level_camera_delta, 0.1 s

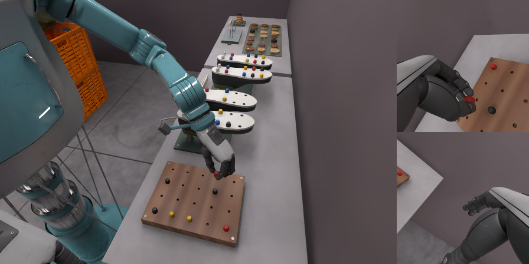R -199 346 96, 0 100 0, 94 0 -34, 96, tips 15 -12 123, 21 106 124, 4 106 125. L 42 489 367, 0 100 0, -77 0 64, 8, tips 15 -34 124, 24 -57 126, 7 -56 126. Base. Camera 586, -1 68 73, 100 1 0

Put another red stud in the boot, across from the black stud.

R500500500500500500500 L514479549500492500492t500492498i499504498m500504498 B500500500
